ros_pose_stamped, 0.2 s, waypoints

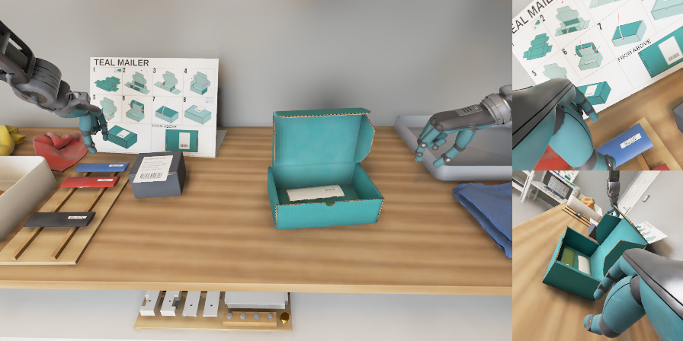R -136 -253 126, 14 21 -97, 55 79 26, 14, tips 15 27 124, 15 67 125, 7 43 74, -10 40 66. L 325 432 105, 0 0 -100, -91 41 0, 36, tips 15 -12 125, 15 -82 125, 6 -44 74, -10 -40 66. Base. Camera -486 324 471, 76 -33 -55, -41 -91 -1
right_pose: {position: {x: -0.1361, y: -0.2535, z: 0.1262}, orientation: {x: 0.298, y: 0.946, z: 0.124, w: 0.037}}
right_gripper: {position: 0.0138}
right_thumb: {thumb_x: 0.0151, thumb_y: 0.0265, thumb_z: 0.1243}
right_index: {index_x: 0.0152, index_y: 0.0675, index_z: 0.1255}
right_middle: {middle_x: 0.0065, middle_y: 0.0432, middle_z: 0.0737}
right_ring: {ring_x: -0.0098, ring_y: 0.0402, ring_z: 0.0662}
left_pose: {position: {x: 0.3252, y: 0.4317, z: 0.1052}, orientation: {x: 0.545, y: -0.839, z: 0.001, w: 0.002}}
left_gripper: {position: 0.0361}
left_thumb: {thumb_x: 0.0152, thumb_y: -0.0117, thumb_z: 0.1246}
left_index: {index_x: 0.0152, index_y: -0.0820, index_z: 0.1251}
left_middle: {middle_x: 0.0064, middle_y: -0.0436, middle_z: 0.0742}
left_ring: {ring_x: -0.0097, ring_y: -0.0399, ring_z: 0.0657}
base: {forward: 0.0000, left: 0.0000, turn_left: 0.000}

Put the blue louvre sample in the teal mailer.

right_pose: {position: {x: -0.1364, y: -0.2538, z: 0.1262}, orientation: {x: 0.298, y: 0.946, z: 0.124, w: 0.037}}
right_gripper: {position: 0.0139}
right_thumb: {thumb_x: 0.0152, thumb_y: 0.0264, thumb_z: 0.1249}
right_index: {index_x: 0.0157, index_y: 0.0676, index_z: 0.1255}
right_middle: {middle_x: 0.0065, middle_y: 0.0432, middle_z: 0.0739}
right_ring: {ring_x: -0.0098, ring_y: 0.0402, ring_z: 0.0663}
left_pose: {position: {x: 0.3326, y: 0.4438, z: 0.0692}, orientation: {x: 0.544, y: -0.839, z: -0.001, w: 0.003}}
left_thumb: {thumb_x: 0.0144, thumb_y: -0.0121, thumb_z: 0.1246}
left_index: {index_x: 0.0152, index_y: -0.0813, index_z: 0.1251}
left_middle: {middle_x: 0.0064, middle_y: -0.0436, middle_z: 0.0743}
left_ring: {ring_x: -0.0097, ring_y: -0.0399, ring_z: 0.0658}
base: {forward: 0.0001, left: 0.0000, turn_left: 0.000}
